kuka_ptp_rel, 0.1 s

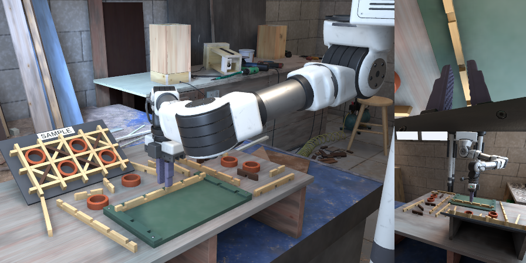R joints -67 80 100 115 104 86 54, 671 64 51, 1 1 -100, -97 24 0, 19. Torso joints 658. Base. Camera 91 888 515, 48 -82 -31, -86 -51 1

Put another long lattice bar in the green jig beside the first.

PTP_REL {A1 0.92, A2 -0.65, A3 -0.84, A4 0.03, A5 -0.29, A6 0.91, A7 -5.03}
GRIP(22.3)
SET_torso({t1 -0.8})
